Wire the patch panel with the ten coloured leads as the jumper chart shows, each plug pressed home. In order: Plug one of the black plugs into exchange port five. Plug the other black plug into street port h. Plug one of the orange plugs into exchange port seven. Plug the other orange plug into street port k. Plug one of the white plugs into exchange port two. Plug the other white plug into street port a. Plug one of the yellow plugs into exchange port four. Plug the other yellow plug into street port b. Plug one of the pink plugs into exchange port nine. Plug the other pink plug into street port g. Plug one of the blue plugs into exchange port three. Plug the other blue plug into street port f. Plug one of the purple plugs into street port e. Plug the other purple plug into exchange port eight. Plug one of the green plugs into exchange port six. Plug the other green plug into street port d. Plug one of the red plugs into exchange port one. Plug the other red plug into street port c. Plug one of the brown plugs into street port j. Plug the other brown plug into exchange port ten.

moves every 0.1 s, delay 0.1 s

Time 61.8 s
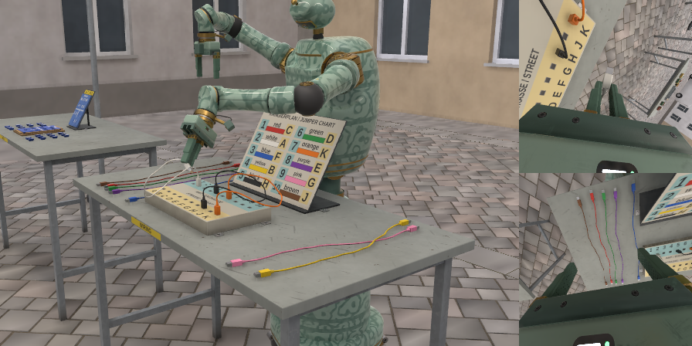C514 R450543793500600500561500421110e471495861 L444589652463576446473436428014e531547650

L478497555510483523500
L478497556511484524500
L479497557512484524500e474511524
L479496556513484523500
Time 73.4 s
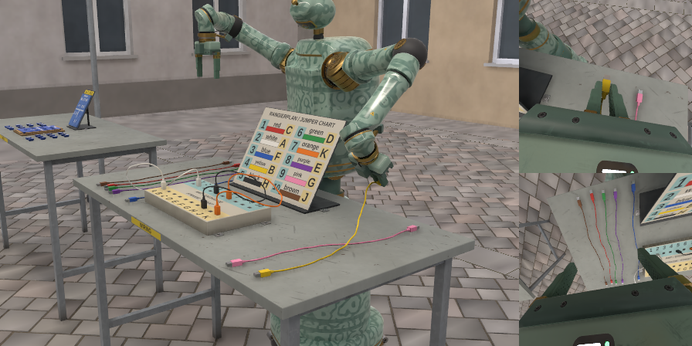C514 R450543793500600500561500421110e471495861 L580601644535575556565523428014e604514649

L439484515497495517500
L439486515496495517500e501507499
L439489516494496516500
L438490517493497515500
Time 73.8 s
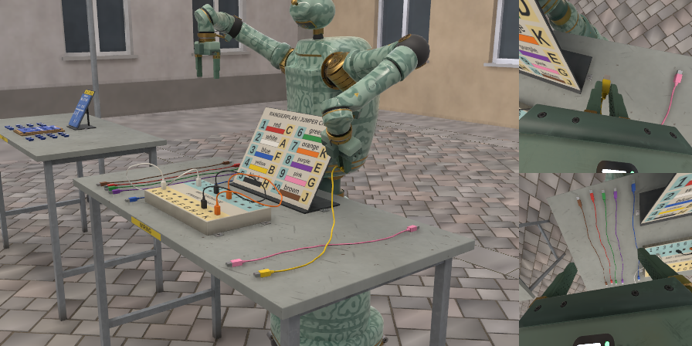C514 R450543793500600500561500421110e471495861 L553594650513584552563534430014e605515649

L439493519493497514500
L438495520492497514500
L439496521491497514500
L440496521490497513500
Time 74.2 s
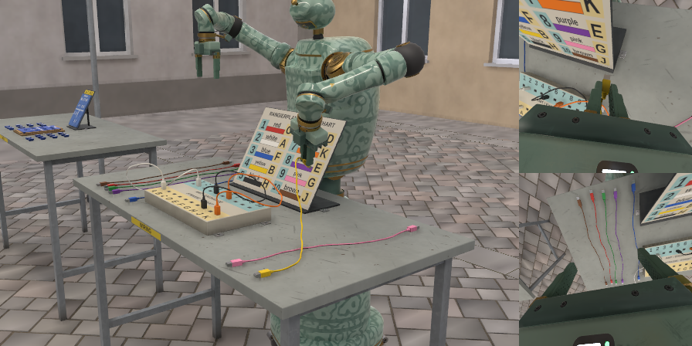C514 R450542793500600500561500421110e471495861 L527591658494591541559537428014e598522644

L440497521489497512500
L440497521489497512500
L439496521487497511500
L440496521486497510500e447534495
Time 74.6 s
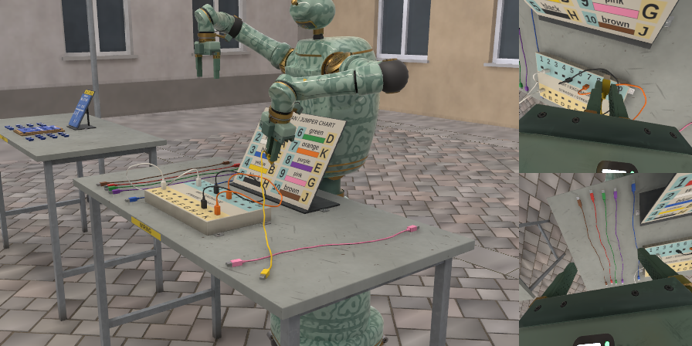C514 R450542793500600500561500421110e471495861 L501590667477594525556534424014e582535639

L441496521485497510500
L442497521484497509500
L446505523481497509500
L452514526479497509500
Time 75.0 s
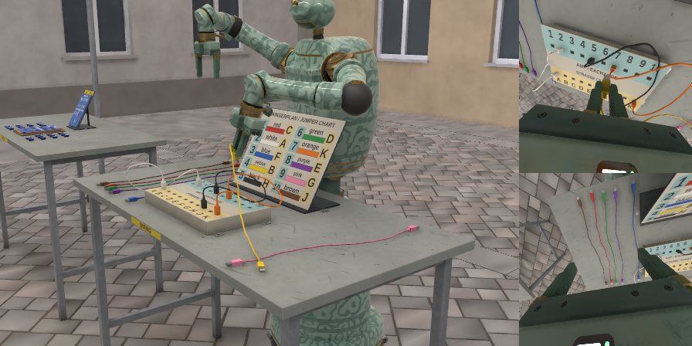C514 R450542793500600500561500421110e471495861 L472590676463593497556520419014e555548641

L464527529478497508500
L477538530479496506500
L486544531485497505500
L492543530493499503500
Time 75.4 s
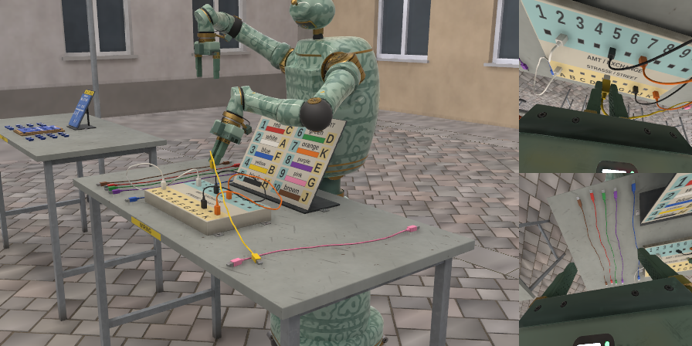C514 R450543793500600500561500421110e471495861 L461603687457586471559502419014e535562653

L497528519
L500510508
L501502502500501500500
hold
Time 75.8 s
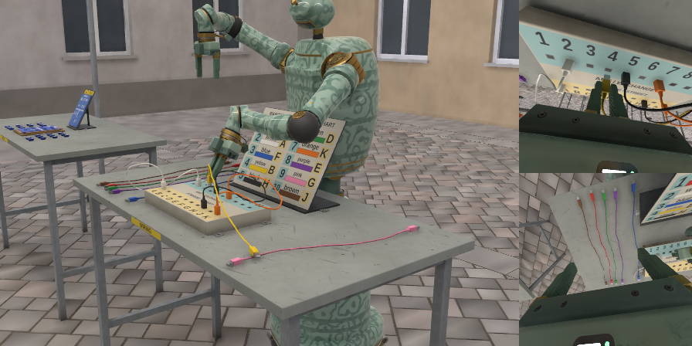C514 R450542793500600500561500421110e471495861 L459613694456584468559500419014e532567657

hold
hold
hold
hold
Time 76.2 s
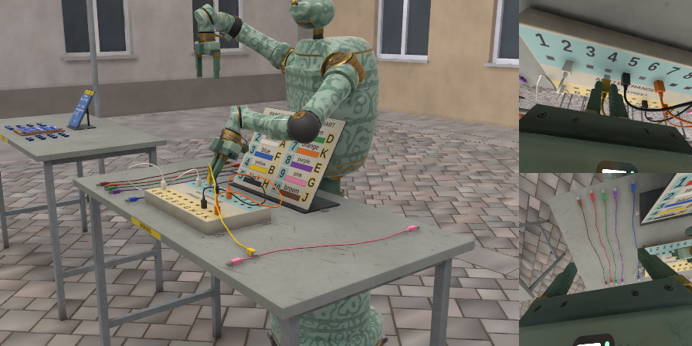C514 R450543793500600500561500421110e471495861 L459613694456584468559500419014e532567657

hold
L501503500
L502506500501501501500
L502505500
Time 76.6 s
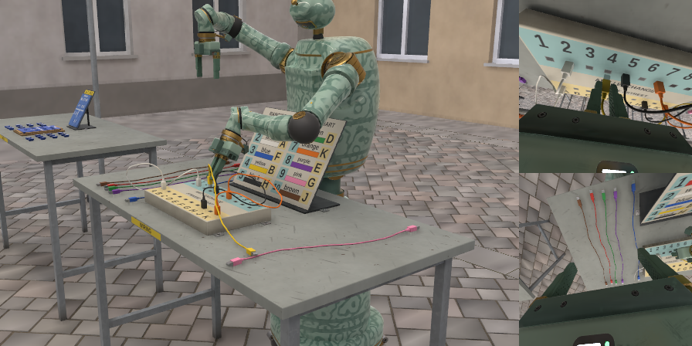C514 R450543793500600500561500421110e471495861 L460615694455584469558501419014e533568657

L501504500
L500507501
L500509501
L501506500
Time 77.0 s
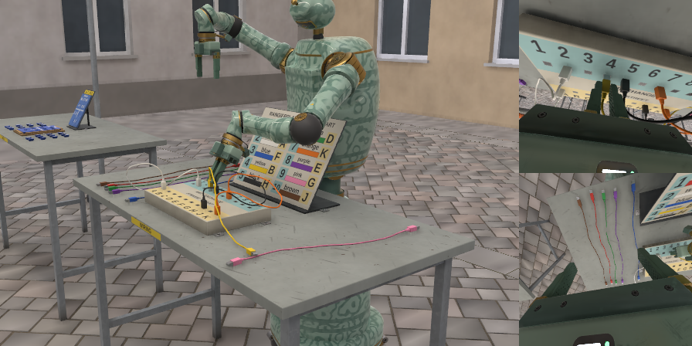C514 R450542793500600500561500421110e471495861 L459617694455584469558501419014e534569657

hold
hold
hold
L499509500
L498516499
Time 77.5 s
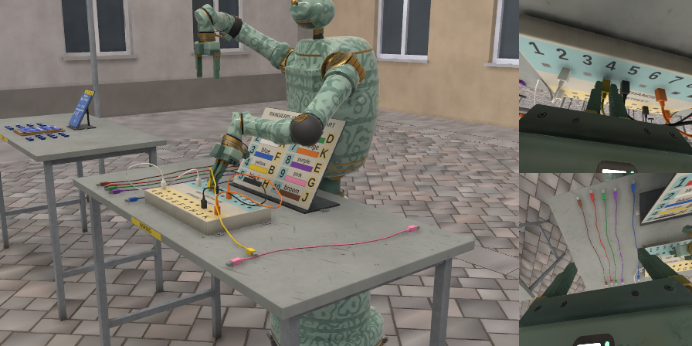C514 R450543793500600500561500421110e471495861 L459618694454583469558502419014e534569658

L498515498
hold
L499511499
hold
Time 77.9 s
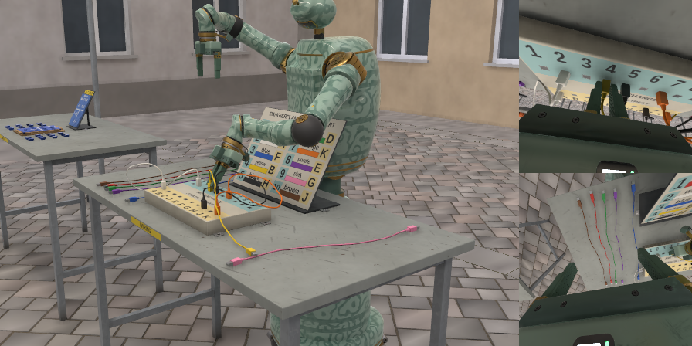C514 R450542793500600500561500421110e471495861 L459619694454583469558502419014e534570658

L499511499
hold
L499510499
L500505500
L502500501501500499513
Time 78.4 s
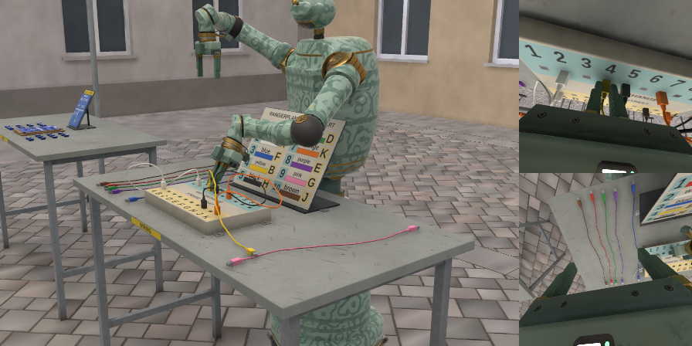C514 R450543793500600500561500421110e471496861 L459619693454583469558501419014e534570658

L502498501
hold
hold
L502496501
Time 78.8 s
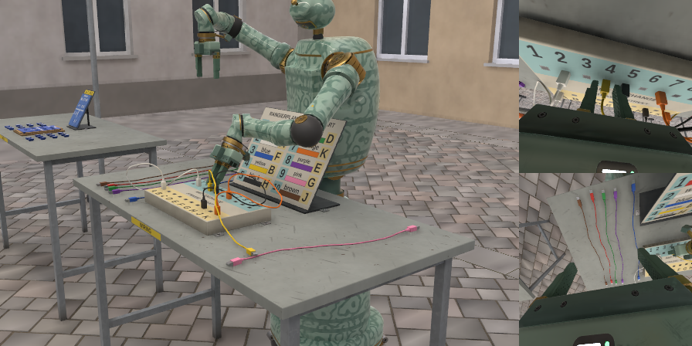C514 R450542793500600500561500421110e471495861 L460619694454583469558502419027e534570658

L508477504499501499500e497489495
L515456505497503497500e493480492
L517448496492508491500e491472491
L515449482486513485500
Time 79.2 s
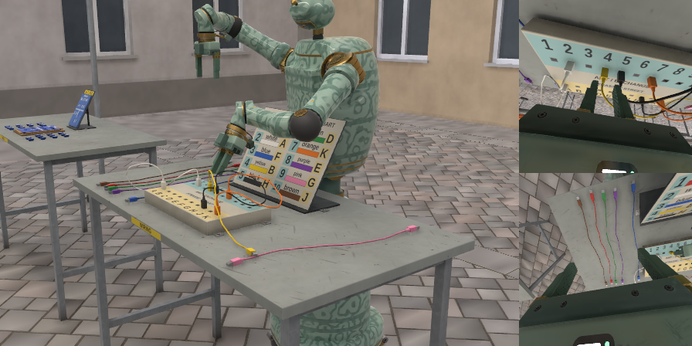C514 R450542793500600500561500421110e471495861 L465603694458584467553493415027e532562654

L512464465484516482500
L512479450484516480500
L514490443486516480500
L514496441487515480500
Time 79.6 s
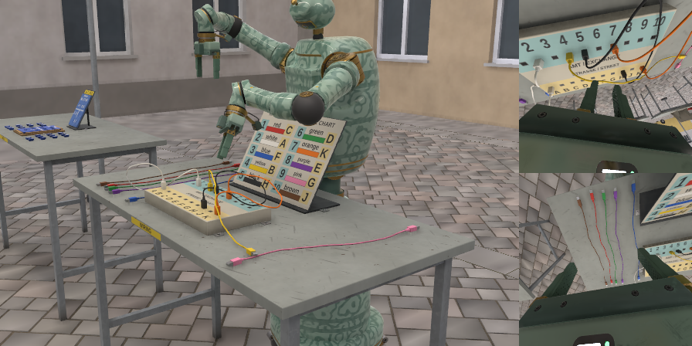C514 R450543793500600500561500421110e471495861 L472592671474585455520459411027e538551648

L514500441488515480500
L514500441488515480500
L514500440489515480500
L514499441490515479503
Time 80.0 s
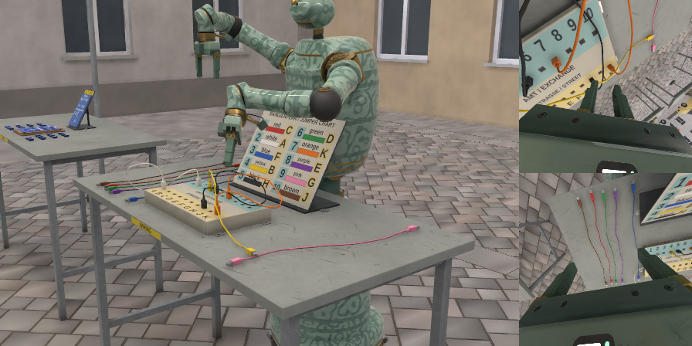C514 R450543793500600500561500421110e471495861 L477592648487583446489445418027e548548643

L514499442491514479500
L514499442491514479500
L513499442492514478500
L513500442492514477500
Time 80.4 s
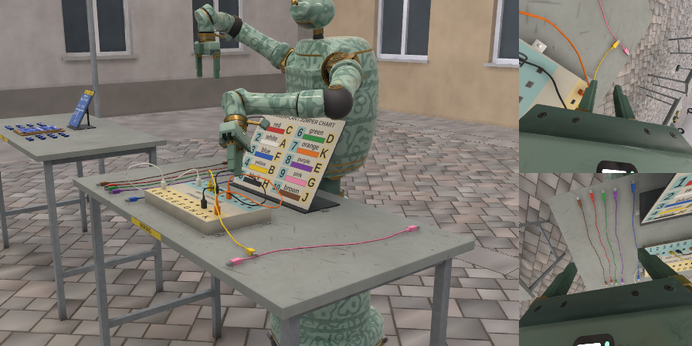C514 R450542793500600500561500421110e471495861 L484592622502578437453445431030e554547641

L513503443493514476500
L513508444494514475500
L512520451494514474500
L510532458495514473500
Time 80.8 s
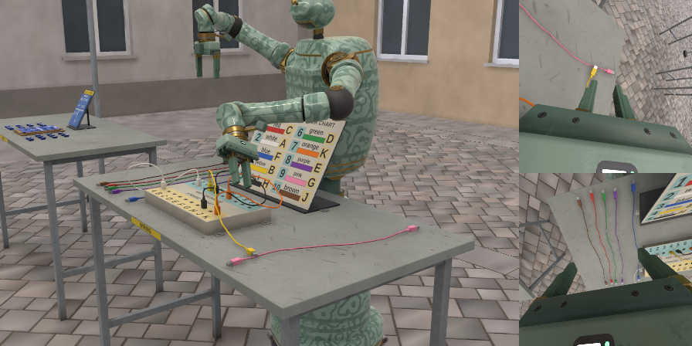C514 R450542793500600500561500421110e471495861 L490597598516568429423464448030e553549642

L508542468496513474500
L506549477496511476500
L504552484497509480500
L502550490498507485500
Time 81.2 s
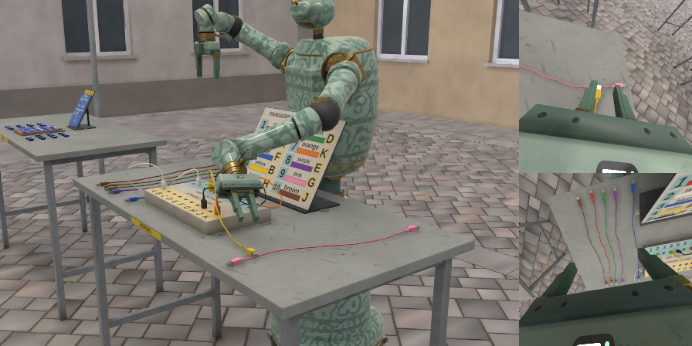C514 R450542793500600500561500421110e471495861 L493618585528557423408494462030e542559649

L501530497499504493500
L499512501
hold
hold
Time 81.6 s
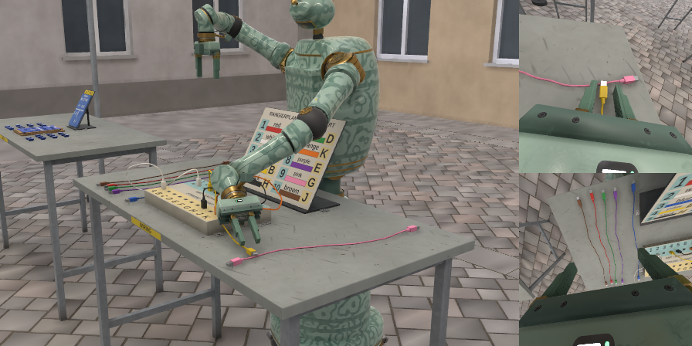C514 R450542793500600500561500421110e471495861 L493626584529555421406500466030e537564653

L500500500500500500500
L500500500
hold
hold
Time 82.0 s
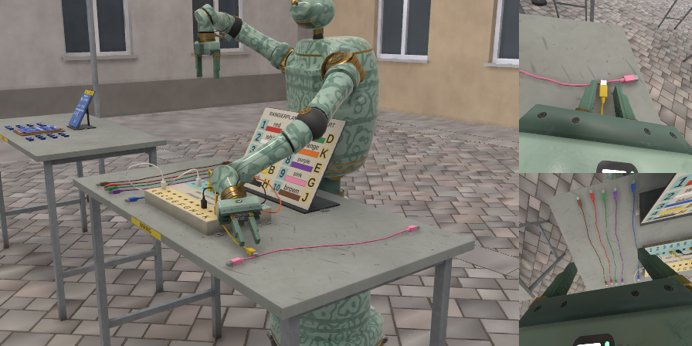C514 R450543793500600500561500421110e471495861 L493626584529555421406500465030e537564653

L500503501500501500500
L500507501500502500500
L500510500500502500500
L500510500
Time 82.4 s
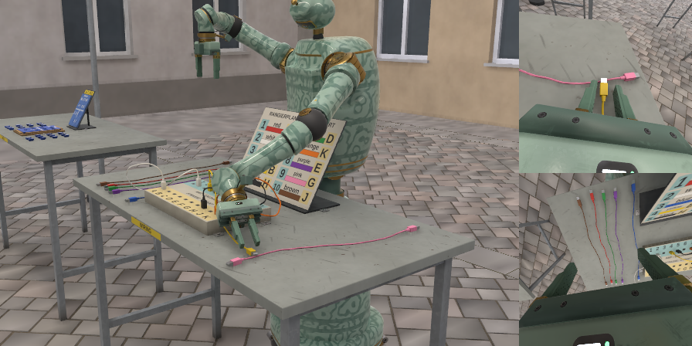C514 R450543793500600500561500421110e471495861 L493629584527555421405500467030e537565654

L500507501
L500503501500500500470
hold
hold
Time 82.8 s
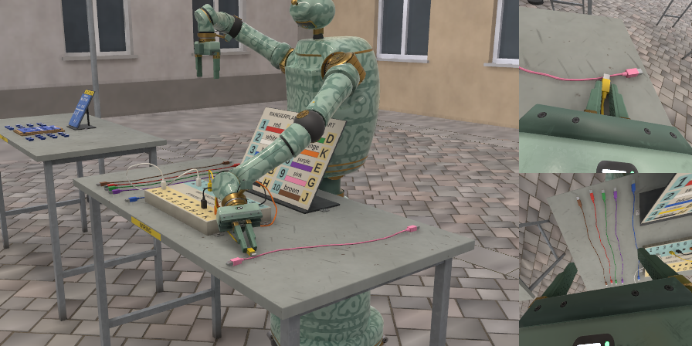C514 R450542793500600500561500421110e471495861 L493631585527555421405500468014e535566655

hold
L500496502500500501500
L494477511500498505500
L488456521501496510500e519476479
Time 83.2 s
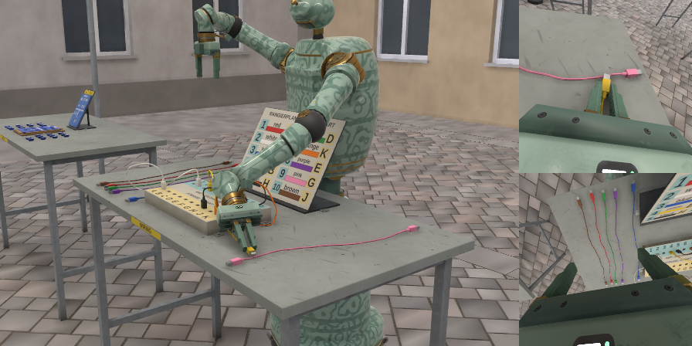C514 R450543792500600500561500421110e471495861 L491625588525556421406495466014e538564652

L486447526502493517500e520472479
L485446528502490523500
L483447529503488525500
L481450532504488525500
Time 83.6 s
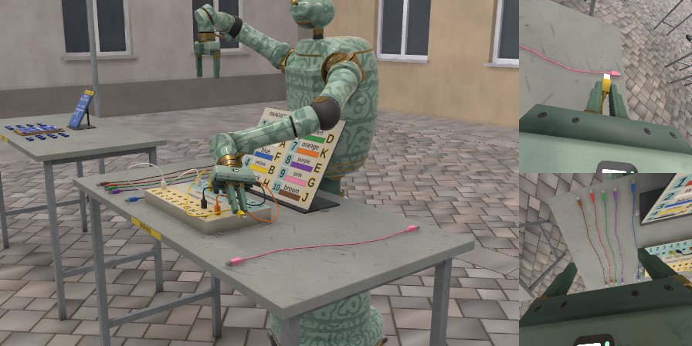C514 R450542793500600500561500421110e471495861 L485604599517565426416470455014e546553645

L478458539505487525500
L474468546506486526500
L470481551506485525500
L468492555507486524500
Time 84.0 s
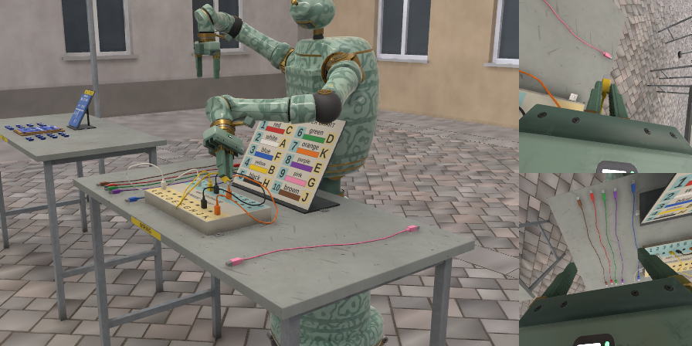C514 R450543793500600500561500421110e471495861 L472590621502576434449445434014e543551645

L468496557507486523500e476501511
L469497557508486522500
L469498557509486521500
L468498557509485521500
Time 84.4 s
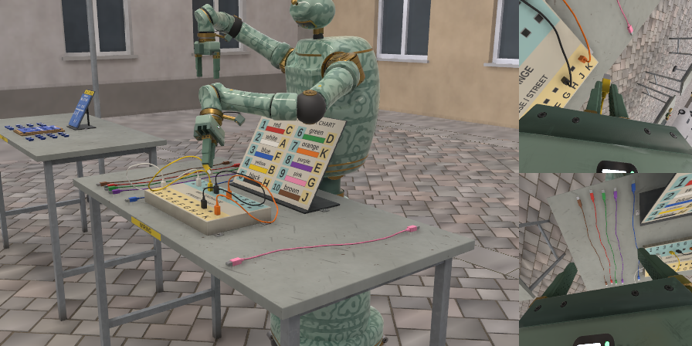C514 R450542793500600500561500421110e471495861 L459589643491581442479441422014e532552651

L468498556510485521500
L469498556511485520500
L470498556511485520500
L470498556512485520500
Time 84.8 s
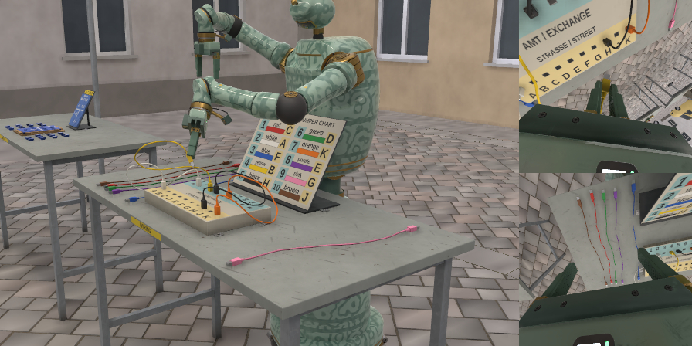C514 R450543793500600500561500421110e471495861 L445588668478584451516454413014e520553660

L469501556513484520500
L470507552514484519500
L474524540516483520500
L479540526517483519500
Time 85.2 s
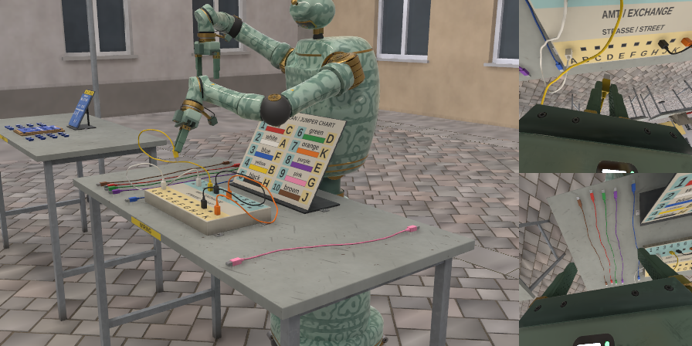C514 R450543793500600500561500421110e471495861 L431592690464585462548482414014e511559672

L485552511512488514500
L492553500506495508500
L497534497
L500513498500500501500
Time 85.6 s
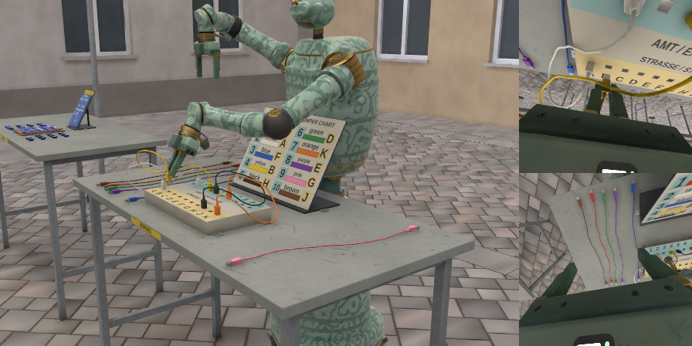C514 R450543793500600500561500421110e471495861 L426612693456584468559500419014e514569675

hold
hold
hold
hold
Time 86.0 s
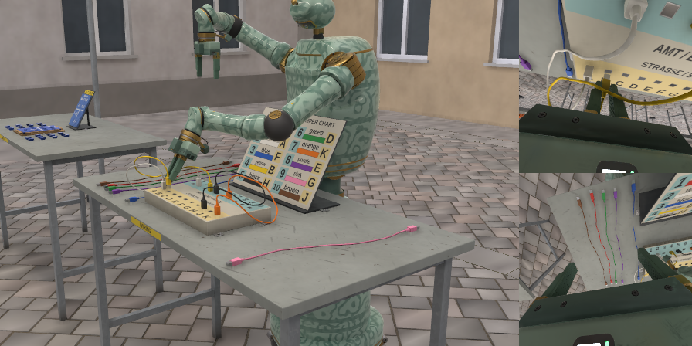C514 R450543793500600500561500421110e471495861 L426613693456584468559500419014e514569675

L501500499
hold
L501500499
hold
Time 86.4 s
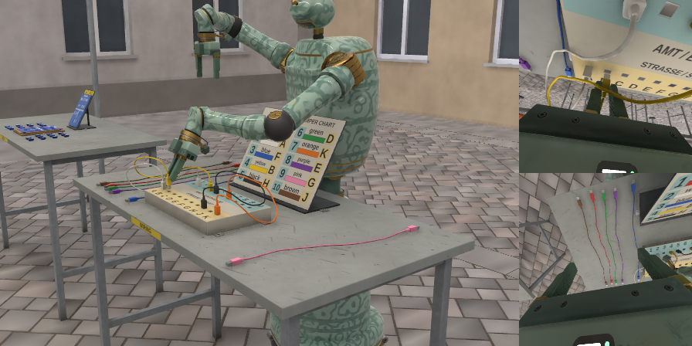C514 R450543793500600500561500421110e471495861 L426613692456584468559500419014e514569675

hold
L500499500
hold
L501501500499499503500
L502502500498498505500
L501503500
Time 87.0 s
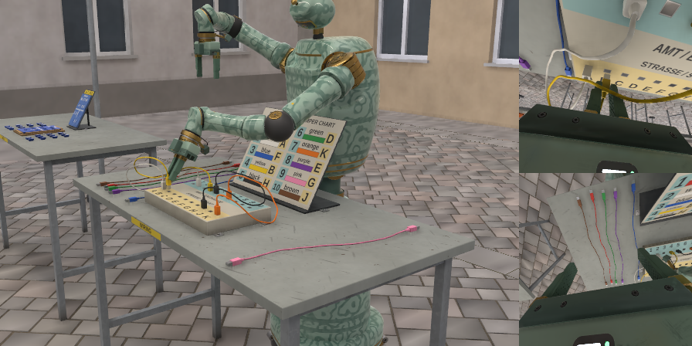C514 R450543793500600500561500421110e471495861 L426613692454582466560501420014e515570675

L500503501500500501500
L501507501
L501509500
L501506500
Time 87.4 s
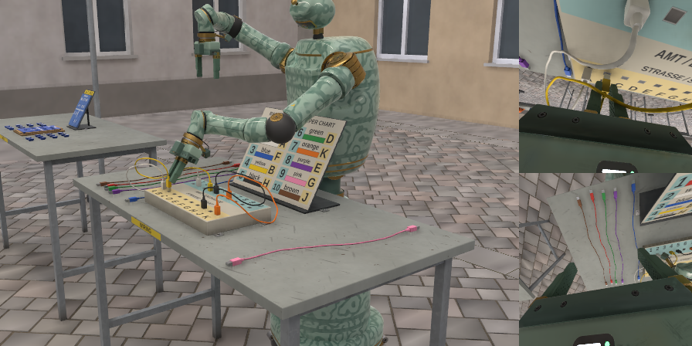C514 R450543793500600500561500421110e471495861 L427616693453581465560501420014e516571675

hold
hold
hold
L499509499
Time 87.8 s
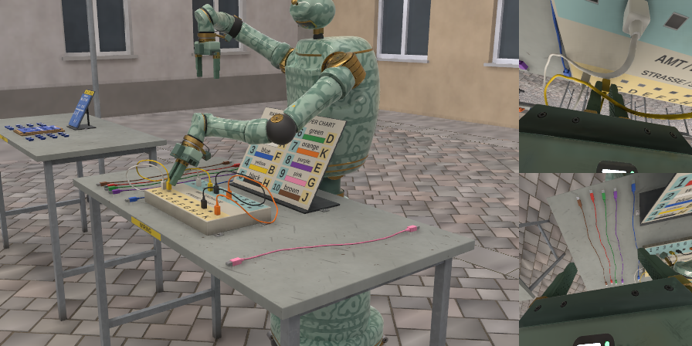C514 R450543793500600500561500421110e471495861 L427617693452581465560501420014e516571675

L498515498
L498514497
hold
hold
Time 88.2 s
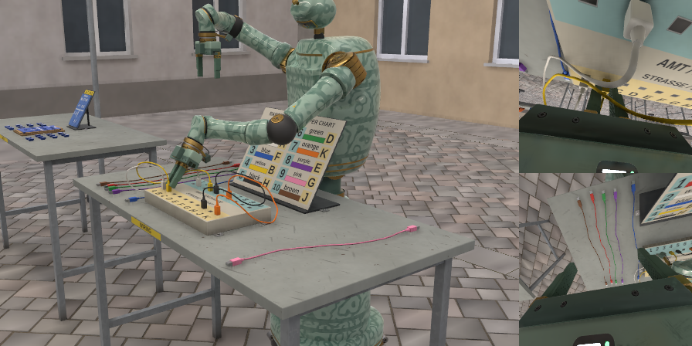C514 R450542793500600500561500421110e471495861 L426618692452580465560502420014e516572676

L498513498
L498515497
L498516497
L498517497
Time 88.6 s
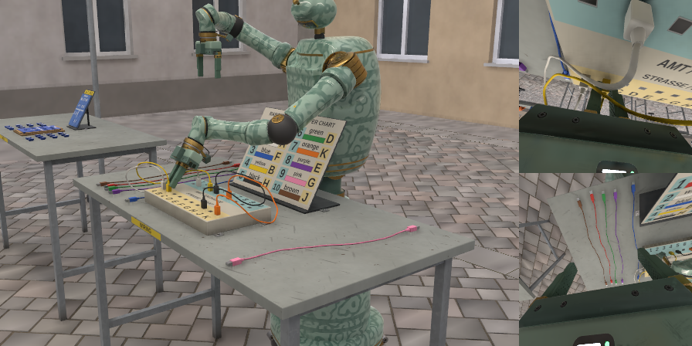C514 R451542793500600500561500421110e471495861 L426618692451580465560502420014e516572676

hold
hold
L500508499e499498498
L502500500502500497513
L502498500
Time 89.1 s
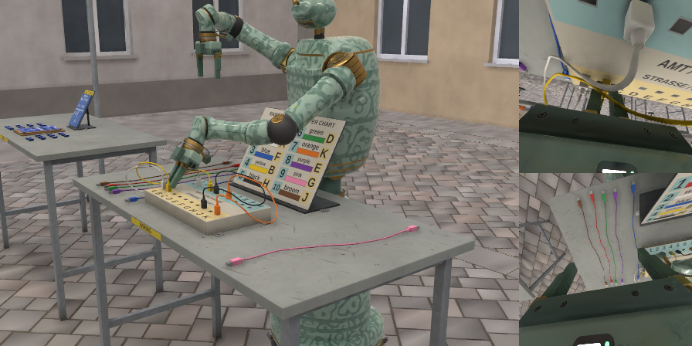C514 R450543793500600500561500421110e471496861 L426618692451580465560501420014e516572675

hold
L501497501500500500500
L502495502
L510477506501500499500
